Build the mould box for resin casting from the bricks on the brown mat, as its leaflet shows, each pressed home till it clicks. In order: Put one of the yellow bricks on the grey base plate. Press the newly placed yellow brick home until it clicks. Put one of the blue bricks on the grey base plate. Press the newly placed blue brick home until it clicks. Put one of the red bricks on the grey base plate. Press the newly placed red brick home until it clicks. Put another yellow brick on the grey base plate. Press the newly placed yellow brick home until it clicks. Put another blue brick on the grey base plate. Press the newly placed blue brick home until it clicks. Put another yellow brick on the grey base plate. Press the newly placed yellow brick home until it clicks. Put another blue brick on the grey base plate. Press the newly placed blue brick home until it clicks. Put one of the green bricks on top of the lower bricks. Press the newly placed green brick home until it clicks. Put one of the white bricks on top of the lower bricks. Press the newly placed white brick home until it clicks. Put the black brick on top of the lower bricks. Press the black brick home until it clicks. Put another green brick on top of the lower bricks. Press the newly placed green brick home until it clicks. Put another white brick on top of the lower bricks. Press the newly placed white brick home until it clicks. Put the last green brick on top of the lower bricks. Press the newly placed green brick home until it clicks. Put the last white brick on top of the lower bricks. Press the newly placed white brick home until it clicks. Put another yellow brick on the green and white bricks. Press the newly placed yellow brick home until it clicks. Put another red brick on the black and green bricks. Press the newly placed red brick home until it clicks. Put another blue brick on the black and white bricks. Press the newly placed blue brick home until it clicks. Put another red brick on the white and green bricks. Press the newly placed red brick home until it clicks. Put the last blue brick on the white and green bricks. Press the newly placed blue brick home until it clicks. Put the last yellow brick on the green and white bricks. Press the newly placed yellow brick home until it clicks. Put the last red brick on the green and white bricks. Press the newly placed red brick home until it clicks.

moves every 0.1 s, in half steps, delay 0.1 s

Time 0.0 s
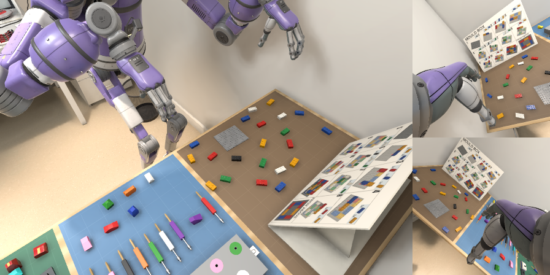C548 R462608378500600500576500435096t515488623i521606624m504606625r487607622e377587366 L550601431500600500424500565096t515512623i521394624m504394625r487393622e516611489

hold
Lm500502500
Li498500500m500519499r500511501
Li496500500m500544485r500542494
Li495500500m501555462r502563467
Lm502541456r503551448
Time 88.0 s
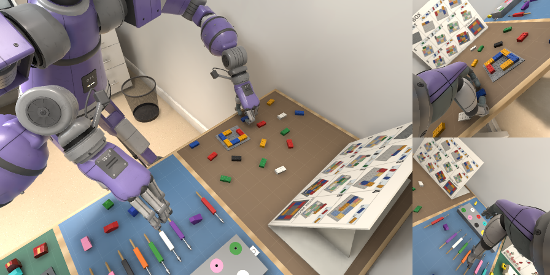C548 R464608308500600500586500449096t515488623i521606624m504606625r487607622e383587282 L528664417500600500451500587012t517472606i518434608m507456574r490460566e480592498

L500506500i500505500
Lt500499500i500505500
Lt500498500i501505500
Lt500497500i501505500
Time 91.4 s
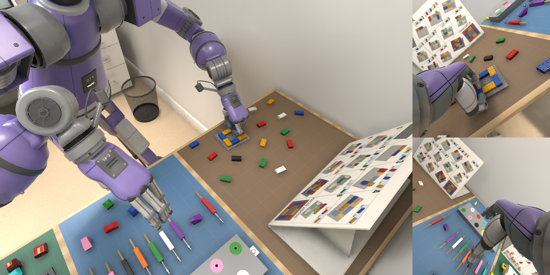C548 R464608308500600500586500449096t515488623i521606624m504606625r487607622e383587282 L517663402501600501445500583004t518467606i519441608m507455563r490457556e476606491

L500508500t500498499i500503499
L500506500t500501500i500499500
L500498500t500502500
L500484500t500503500i500498500
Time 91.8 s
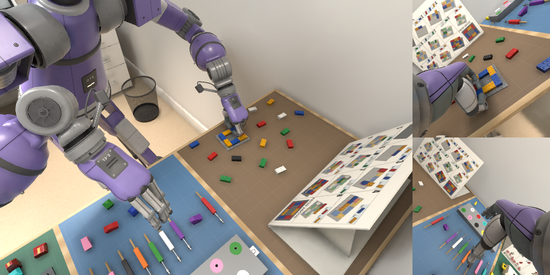C548 R464608308500600500586500449096t515488623i521606624m504606625r487607622e383587282 L517663402501600501445500583006t518468607i519440609m507455563r490457556e475606491

L500474500t500503500i500498500
L500478500t500503500i500497500
Lt500501500i499497499m500501505r500502504
Lt500499500m500501506r500501505
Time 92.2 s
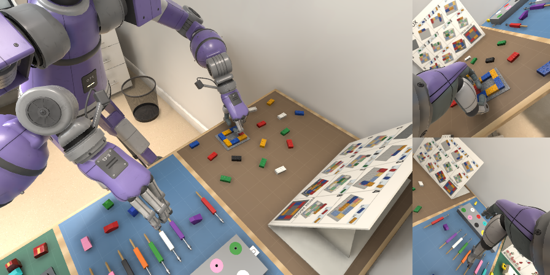C548 R464608308500600500586500449096t515488623i521606624m504606625r487607622e383587282 L517660402501600501445500583011t518472607i519437609m507456564r490457556e476605492

Lm500500507r500501505
L500500500500506500500t499497500i500503500m500500508r500502507
L500500500500538502500t500499499i500501499
L502502501500570502500t500496499i500503499m500500502r500501503
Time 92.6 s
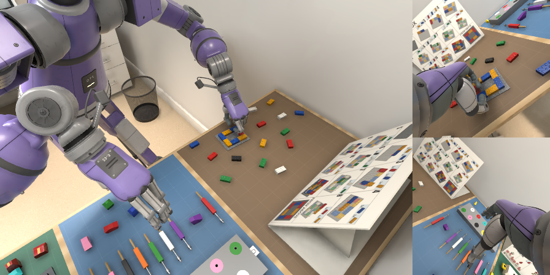C548 R464608308500600500586500449096t515488623i521606624m504606625r487607622e383587282 L516660402501600501454499589007t518469606i518438608m507456574r490460565e479602492

L507500504500586500500t500498500i499500500m499500501r500500501
L507500504500592500500t500499500i500502500m499500500
L505498503500598502500t500502501i500500501m500500501r500500501
L502500500499604502500t500501500i500501500
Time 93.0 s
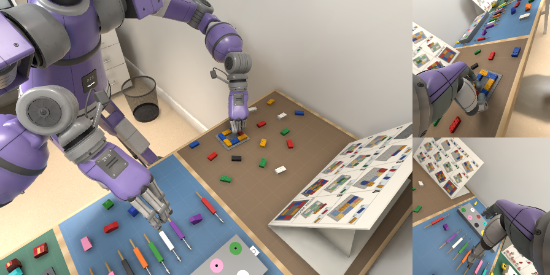C548 R464608308500600500586500449096t515488623i521606624m504606625r487607622e383587282 L517660403501600501516499599005t518468606i518438608m506457574r490460566e489596489

L504498501499610502500t500497499i501503499m500500499r500500499
L504500501500614502500t500498500i500502500m499500500r500499500
L502500501500600502500t500498499i500502499m500500499
L502500500500560502500t500501501i500500501m500500501r500500501
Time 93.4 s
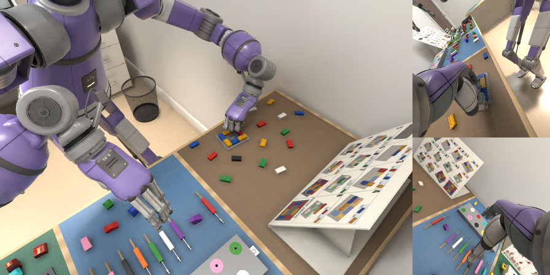C548 R464608308500600500586500449096t515488623i521606624m504606625r487607622e383587282 L518660403500600500575500566003t518466606i518440607m506457574r490460566e495601477

L500500500502520500500t500500501
L500500502t500500501
hold
hold
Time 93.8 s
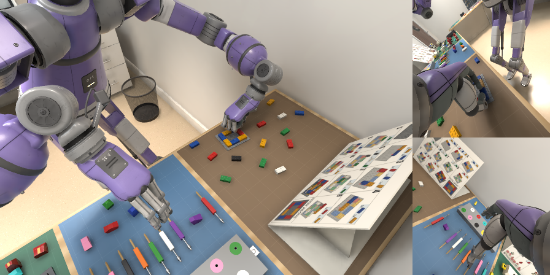C548 R464608308500600500586500449096t515488623i521606624m504606625r487607622e383587282 L518660403500600500585500552003t518467607i519440608m506457574r490460566e498602471

L500506500
L498514500
L498528500
L498534500
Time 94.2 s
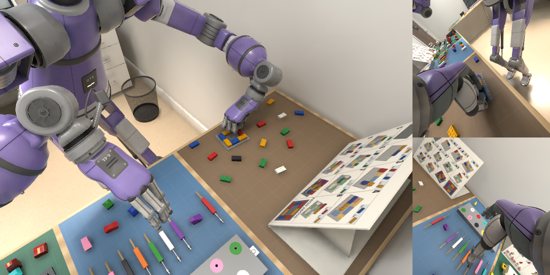C548 R464608308500600500586500449096t515488623i521606624m504606625r487607622e383587282 L518662403500600500585500553002t518466606i519441607m506457574r490460566e498603470

L499534502i499499501
L497534505
Lt500501502i499497503
Lt500499501i499500502m500500499r500500499
Lt501497501i500502502m500500497r500500497
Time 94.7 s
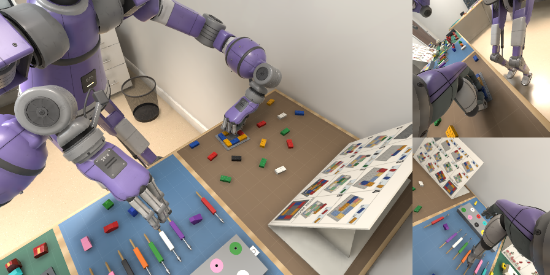C548 R464608308500600500586500449096t515488623i521606624m504606625r487607622e383587282 L518663403500600499585500553001t517465604i519441604m506457574r490460566e498604470

Lt501497501
L499530504t501497501i500502502m500500497r500500497
L501528506m500500497r500500497
L501520504
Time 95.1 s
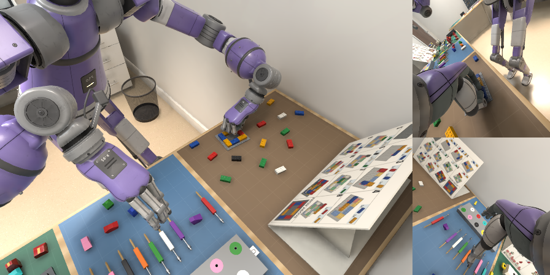C548 R464608308500600500586500449096t515488623i521606624m504606625r487607622e383587282 L518663403500600499585501553000t518462602i519443603m506457571r490460563e498604470

L499512504t500500502m500500497r500500497
L499506502i499500503m500500497r500500497
L500502502m500500497
L500502502t500501502i499499503m500500497r500499498
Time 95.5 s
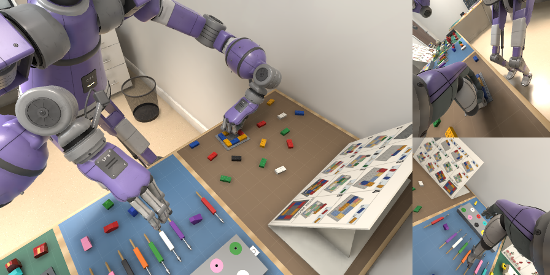C548 R464608308500600500586500449096t515488623i521606624m504606625r487607622e383587282 L517663402500600500585500553000t518461603i519444604m506456567r490460559e498604470

L500502502t500502502i499498503m500499498
Lt500502501m500499501r500499501
Lt500503501m500500503r500500502
L500502502i500497502m500500502r500500503
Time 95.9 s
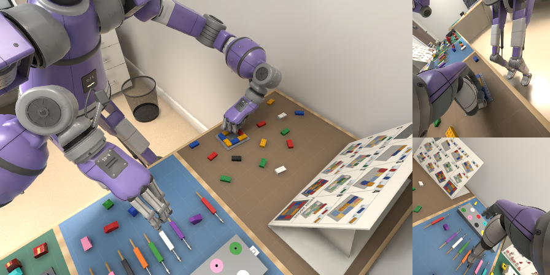C548 R464608308500600500586500449096t515488623i521606624m504606625r487607622e383587282 L518662403500600500585500553000t518463605i519444605m506456565r490459558e498604470

L500490502t500504502i499495502m500500502r500501503
L500476500500498500500t500506500i499491502m500499503r500501504
L506468490500482500500t499509501i498490501m500500506r500501505
L511472479500464500500t499508501
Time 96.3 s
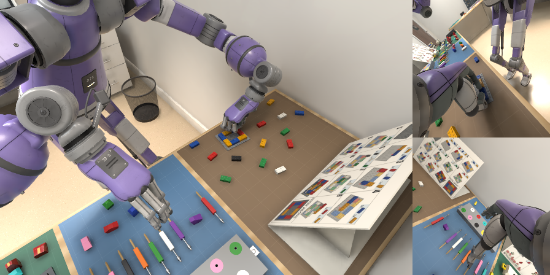C548 R464608308500600500586500449096t515488623i521606624m504606625r487607622e383587282 L518660403500600500585500553005t518467606i518438607m506456568r490459562e498603471

L519484467500444500500m500501504
L523494459500430500500t500503500e492498516
L526498455500420500500
L526500455500418500500
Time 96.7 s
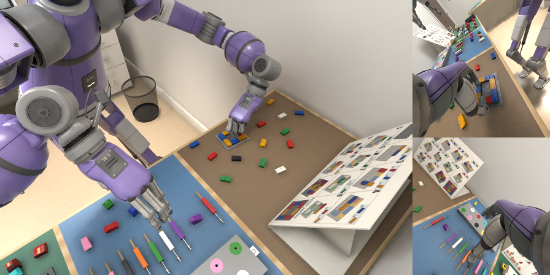C548 R464608308500600500586500449096t515488623i521606624m504606625r487607622e383587282 L522656396500600501555499584016t517475607i517431608m506457574r490460566e497602474

L528500454498420499500
L526502455498420499500
L526500455498420499500
L526500455500422500500
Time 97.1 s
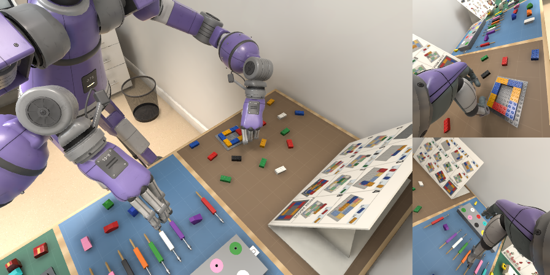C548 R464608308500600500586500449096t515488623i521606624m504606625r487607622e383587282 L527656386500600501500499600017t517476606i517431608m506457574r490460566e494605474

L527500452500420498500
L525500453500418498500
L525502453500418498500
L526504455500420498500
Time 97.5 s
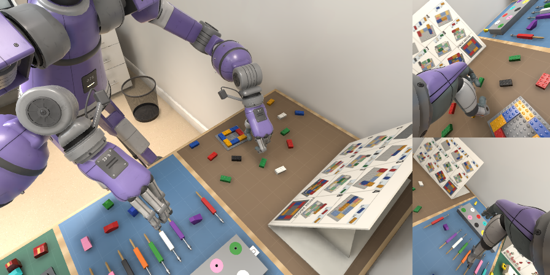C548 R464608308500600500586500449096t515488623i521606624m504606625r487607622e383587282 L533656377499600500447500585017t517476606i517431608m506457574r490460566e492614465

L525510459500428498500
L521518466501440498500
L515526476502458500500
L507528486502474500500
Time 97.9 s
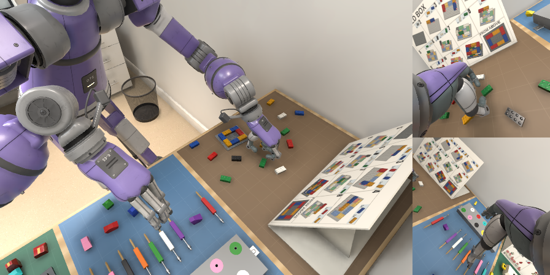C548 R464608308500600500586500449096t515488623i521606624m504606625r487607622e383587282 L537658370500600499416500554017t517476606i517431608m506457574r490460566e489621453

L502520493502486500500
hold
L500502500
hold
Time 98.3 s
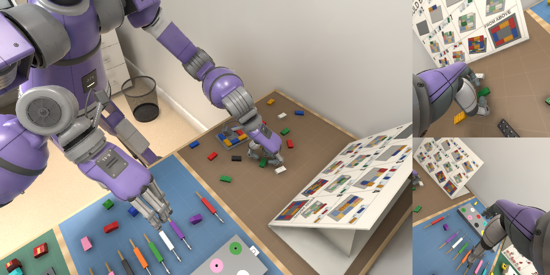C548 R464608308500600500586500449096t515488623i521606624m504606625r487607622e383587282 L538662368500600500410500543017t517476606i517431608m506457574r490460566e487623447

L500502500t500497500i500503500
L500512500500498500500t501495500i501505500
L500520500500496500500i501505500
L498516500t500497500i501505500
L500506500t500498500i501505500
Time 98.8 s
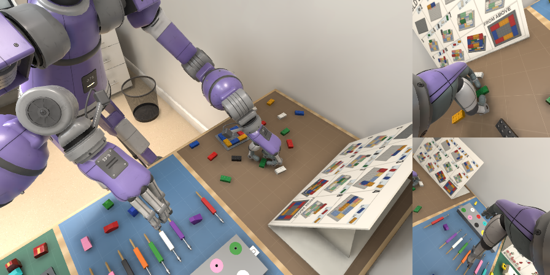C548 R464608308500600500586500449096t515488623i521606624m504606625r487607622e383587282 L538665368500600500409500541010t518471606i518436608m506457574r490460566e486624447

Li500505500
Lt500498500i500505500
Lt500497500i500505500
Lt500500499i500502499
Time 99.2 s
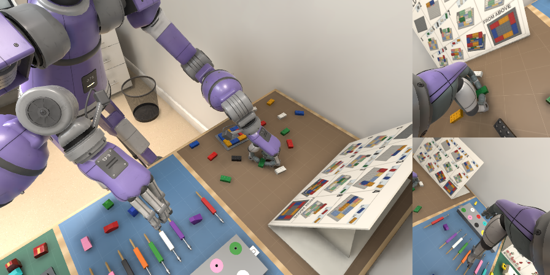C548 R464608308500600500586500449096t515488623i521606624m504606625r487607622e383587282 L538665368500600500409500541005t518469607i518441609m506457574r490460566e486624447

Lt500497498i501504497m500500498r500500499
L500498500t501494496i502506495m500500497r500500497
L502486500t501493497i502507496m500500497
L500472502500502500500t500493497i501509496m500500497r500500497
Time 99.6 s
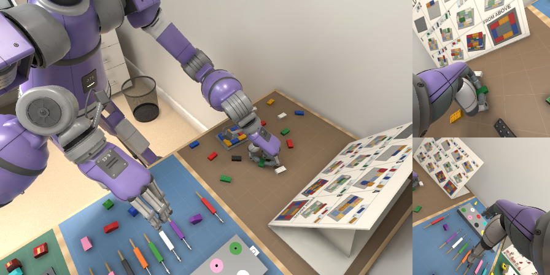C548 R464608308500600500586500449096t515488623i521606624m504606625r487607622e383587282 L538664368500600500409500541004t518468606i519441608m506457572r490460563e486624447

L488454519500514500500m500500497r500500497
L471446542500530500500m500500497
L455464569500548500500i502509495m500500497r500500497
L444488584500560500500
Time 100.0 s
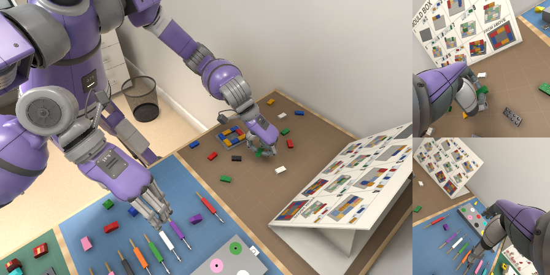C548 R464608308500600500586500449096t515488623i521606624m504606625r487607622e383587282 L533655375500600500418500558004t518468607i518441609m506457568r490460560e487620459

L442504582500560502500m500500497r500499497
L451510568499552502500e496436602
L465514550499538502500m500500497r500499498
L477516534500524502500
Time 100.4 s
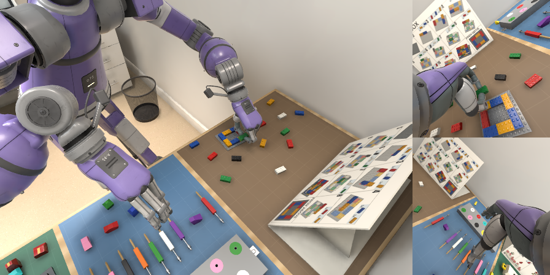C548 R464608308500600500586500449096t515488623i521606624m504606625r487607622e383587282 L524656388500600500443500582004t518467607i519441609m507456565r490459557e486611477

L489512515500512502500
Lm500499499r500499499
hold
hold
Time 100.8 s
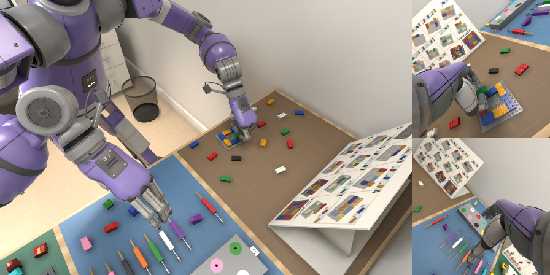C548 R464608308500600500586500449096t515488623i521606624m504606625r487607622e383587282 L522658391500600500449500586004t518467607i519441609m506456563r490458556e486606483

L500510500500498500500
L498520500500498498500
L498522500
L500514500
L500508500
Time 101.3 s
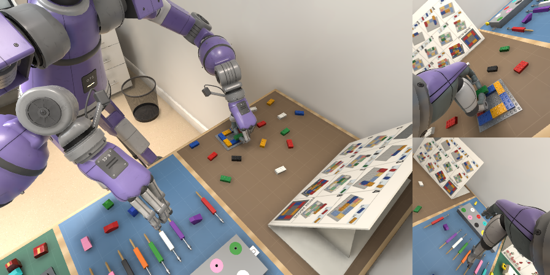C548 R464608308500600500586500449096t515488623i521606624m504606625r487607622e383587282 L522661392500600500448500586004t518467607i519441609m506456563r490458556e484608483

L500506500
L500500500
L500494500
L500492500
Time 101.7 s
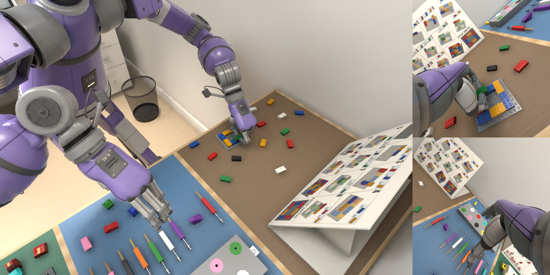C548 R464608308500600500586500449096t515488623i521606624m504606625r487607622e383587282 L522661391501600500448500586004t518468607i519441608m506456563r490458556e484608483

hold
hold
hold
L500504500
L500506500
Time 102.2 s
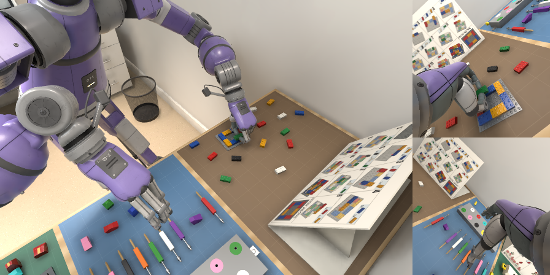C548 R464608308500600500586500449096t515488623i521606624m504606625r487607622e383587282 L522660391500600500448500586004t518467607i519441608m506456563r490458556e484608483

L500508500500500502500
L500506500
hold
hold
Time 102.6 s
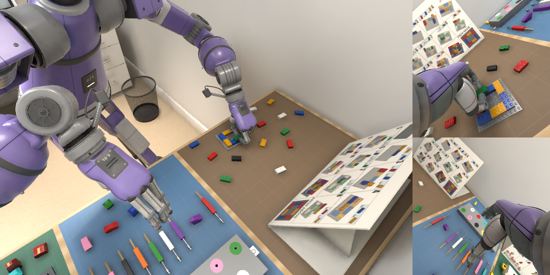C548 R464608308500600500586500449096t515488623i521606624m504606625r487607622e383587282 L522661391500600500448500586004t518468607i519441608m506456563r490458556e484608483

L500498500
L500496500
L502498500
L500504500
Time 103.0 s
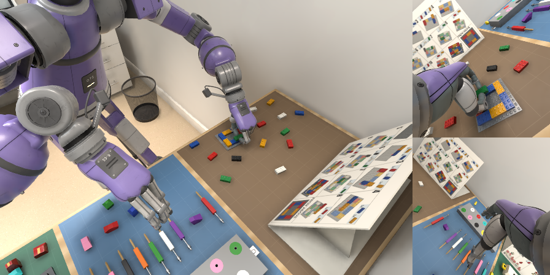C548 R464608308500600500586500449096t515488623i521606624m504606625r487607622e383587282 L522661391500600500448500586004t518467607i519441608m506456563r490458556e484608483

L500508500
hold
L500500500
L500494500
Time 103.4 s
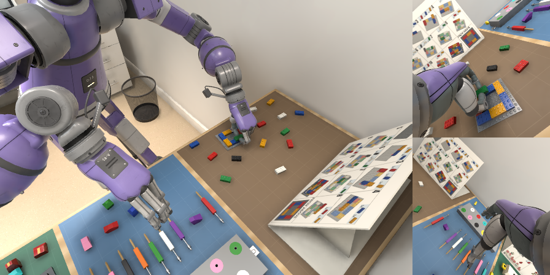C548 R464608308500600500586500449096t515488623i521606624m504606625r487607622e383587282 L522662391500600500449500586004t518467606i519441608m506456563r490458556e484608482

L500492500
hold
hold
hold
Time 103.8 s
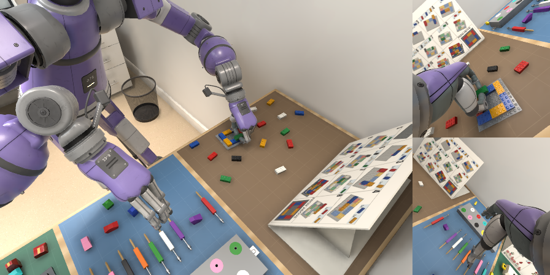C548 R464608308500600500586500449096t515488623i521606624m504606625r487607622e383587282 L522660391500600500448500586004t518467607i519441608m506456563r490458556e485608483

L500504500t500497499i500505498
L500508500t499500500i500501500
Lt500501500i500499500
L500498500t500502500i500498499
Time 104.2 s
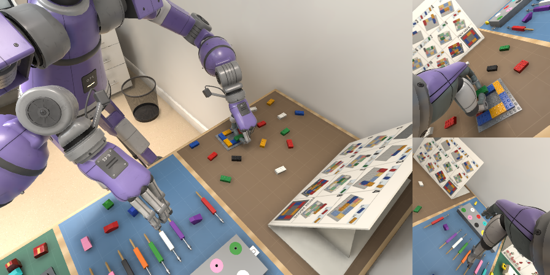C548 R464608308500600500586500449096t515488623i521606624m504606625r487607622e383587282 L522661391500600500448500586005t518468607i518440609m506456563r490458556e484608482

L500486500t500503500i500498500
L500474500t500503500i500497500
L500478500i500497500m500500501r500500501
Lt500499500m500501505r500501505
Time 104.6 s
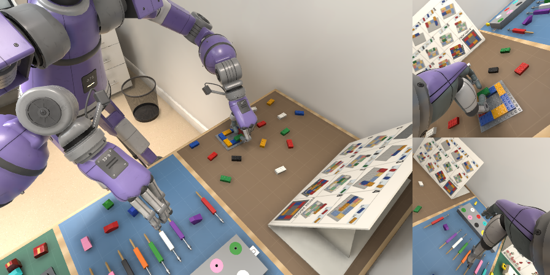C548 R464608308500600500586500449096t515488623i521606624m504606625r487607622e383587282 L522658391500600500448500586010t518471607i518437609m506456563r490458556e485607483

Lt500499500m500500506r500503506
Lm500500506r500502506
L500500500500506500500t500497500i500503500m500500507r500501506
L500500498500538500500t500498499i500502499
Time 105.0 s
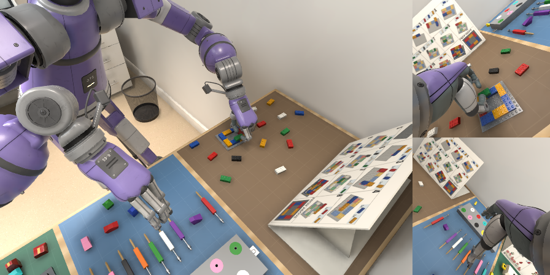C548 R464608308500600500586500449096t515488623i521606624m504606625r487607622e383587282 L522658391500600500450500586009t518470607i518437608m506456571r490460563e486606483

L498500499500574500500t500499500
L500500500500596500500t500500499i500501499
L502498500498600500500t500498499i500503499m500500499r500499499
L500498498498604500500t500495498i501506498m500500497r500500497
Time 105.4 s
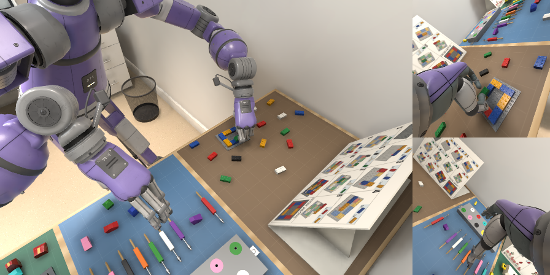C548 R464608308500600500586500449096t515488623i521606624m504606625r487607622e383587282 L522658391500600501507499600005t518468606i518439607m507456574r490460566e493600480

L497498497498608500500t499500500i500500501m500500501r500500501
L497498497500608500500t500498500i500501500m500500501r500500501
L500498498500608500500t500501501i500498501m500500502r500500502
L500500498500584500500t500500501
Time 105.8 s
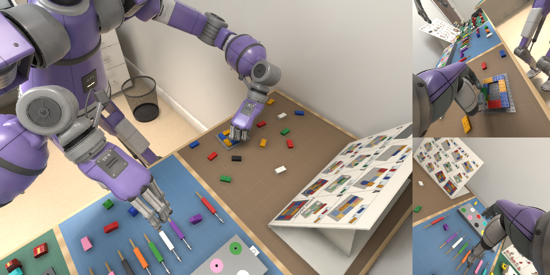C548 R464608308500600500586500449096t515488623i521606624m504606625r487607622e383587282 L521657391500600499574500567002t518466606i518441607m507457574r490460566e501602465

L500500500502540501500i500499501
L500500502502510500500
hold
hold
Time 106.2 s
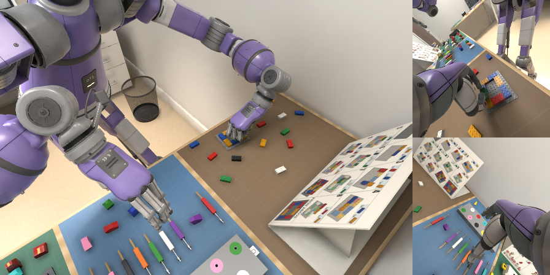C548 R464608308500600500586500449096t515488623i521606624m504606625r487607622e383587282 L521657391500600499585500552003t518466606i518440608m507457574r490460566e503602460

L500506500
L498512500
L498522500
L498530500
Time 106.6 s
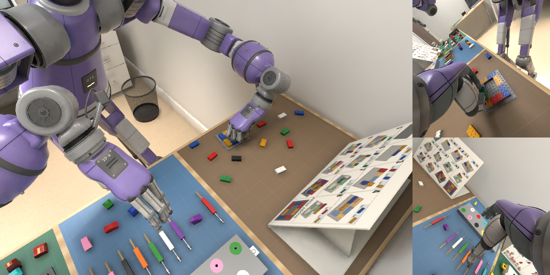C548 R464608308500600500586500449096t515488623i521606624m504606625r487607622e383587282 L521659391500600499585500553003t518466606i518440608m507457574r490460566e503603460

L499532502502500500500
L499534504
L499532504i499498503
L499532504t500501502i499498503
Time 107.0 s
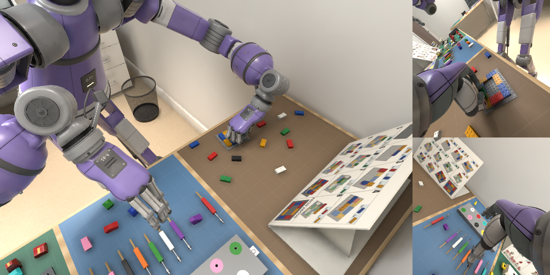C548 R464608308500600500586500449096t515488623i521606624m504606625r487607622e383587282 L521660390500600499585500553001t517464603i519441604m507457574r490460566e503604459

Lt500498501i499500502m500500498r500500498
Lt501497501i500502502m500500497r500500497
Lt501497501m500500497
Lm500500497r500500497
L501524506m500500497r500500497
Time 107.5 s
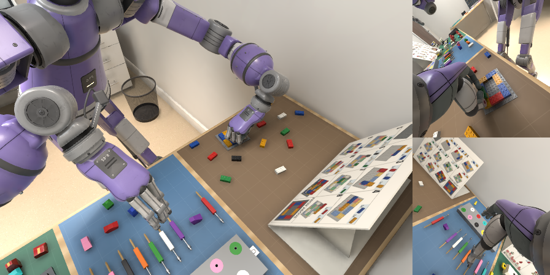C548 R464608308500600500586500449096t515488623i521606624m504606625r487607622e383587282 L521661390500600499585500553000t517462602i519442603m507456571r490460563e503604459

L501516504
L501508504m500500497r500500497
L500502502
L500500502m500500497r500499497
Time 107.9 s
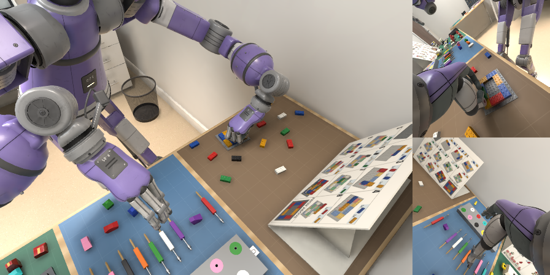C548 R464608308500600500586500449096t515488623i521606624m504606625r487607622e383587282 L520660390500600500585500553000t518461603i519443604m507456567r490460559e503604459

Lt500502501m500500497
Lt500505502i499496503m499501507r500500507
Li499495503r500500507
Lt500503502i499495504m500500506r500500507
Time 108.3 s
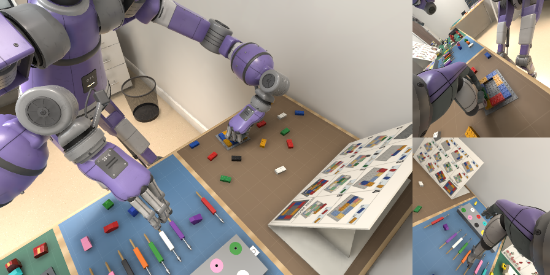C548 R464608308500600500586500449096t515488623i521606624m504606625r487607622e383587282 L521660390500600500585500553000t518464605i519442606m506458571r490460563e503604459

L500496502t500508502i498489503m500500502r500500503
L500482500t499513502i497484503m500499502
L508472492500490500500t499510501i497484502e508486506
L520468481500474500500t499505500i499496500
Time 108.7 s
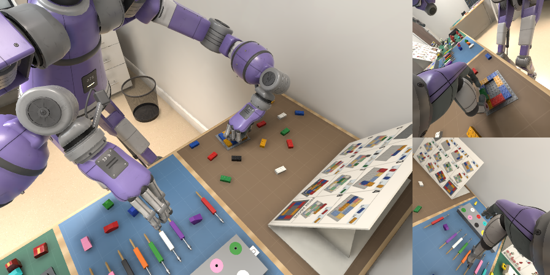C548 R464608308500600500586500449096t515488623i521606624m504606625r487607622e383587282 L521657390500600500584500554018t517475607i516427609m506457574r490460566e504602460

L533478467500454500500i501503499
L545490456500438500500t500499500i501505499
L551498448500428500500t500499500
L553500446498426500500
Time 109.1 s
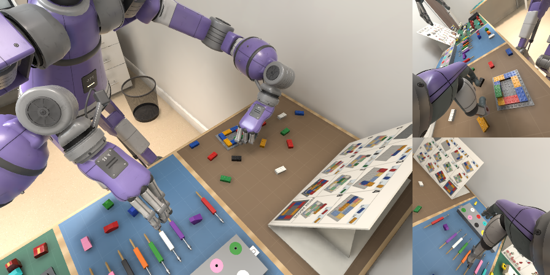C548 R464608308500600500586500449096t515488623i521606624m504606625r487607622e383587282 L529654382500600501556499583017t517475607i517430608m506457574r490460566e504602459

L555500446498426499500
L553500446500426498500
L555502446500424498500
L555504446500424498500
